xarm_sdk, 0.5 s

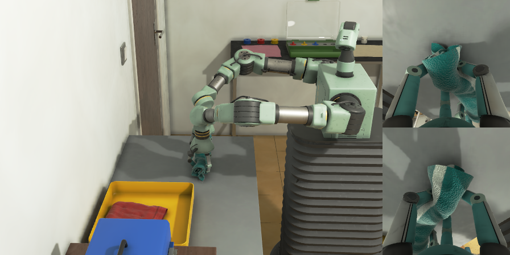R 577 -51 827, 0 0 -100, -100 0 0, 24, tips 0 -23 148, 15 11 147, -14 11 147. L 572 97 828, 0 0 -100, 100 5 0, 26, tips 0 24 149, 15 -11 147, -15 -13 147. Base. Camera 446 1838 1891, 9 -89 -45, -100 -8 -2
right.set_servo_cartesian([577.2, -50.7, 827.5, 180.0, 0.0, -89.9])
right.set_gripper_position(144)
right.move_thumb(0.0, -23.3, 148.1)
right.move_index(15.2, 11.0, 147.2)
right.move_middle(-14.4, 11.0, 146.8)
left.set_servo_cartesian([571.9, 97.2, 828.1, 180.0, 0.1, 92.9])
left.set_gripper_position(154)
left.move_thumb(0.0, 24.2, 148.8)
left.move_index(15.1, -11.3, 146.7)
left.move_middle(-14.9, -12.6, 147.3)
base.move(0.0, 0.0, 0.0)

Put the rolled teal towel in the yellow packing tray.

right.set_servo_cartesian([578.0, -50.4, 852.2, 180.1, 0.0, -89.9])
right.set_gripper_position(58)
right.move_thumb(0.0, -17.6, 146.3)
right.move_index(15.1, 8.7, 146.9)
right.move_middle(-15.2, 8.5, 146.7)
left.set_servo_cartesian([574.6, 97.4, 851.6, 180.0, -0.2, 91.8])
left.set_gripper_position(66)
left.move_thumb(0.0, 17.7, 146.9)
left.move_index(15.4, -9.2, 146.3)
left.move_middle(-15.1, -9.1, 146.4)
